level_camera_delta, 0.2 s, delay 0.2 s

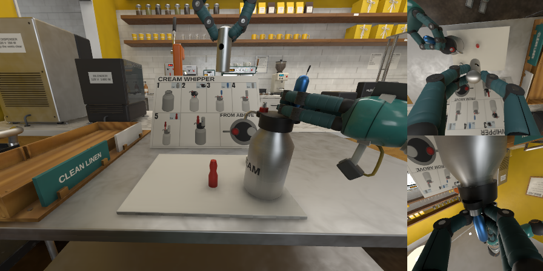R 147 27 291, -61 -13 78, -78 -8 -62, 0, tips 0 -1 141, 12 1 144, -12 3 143. L 37 -97 337, 0 100 1, -99 0 15, 16, tips 0 16 145, 12 -16 147, -12 -18 146. Base. Head 25 17. Camera 224, 0 29 96, 100 0 0

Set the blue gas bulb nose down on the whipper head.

R501510499500500500501t500522485i500479488m500481491 L500500500500500500486t500492497i500507498m500507498 B500500500 E499500
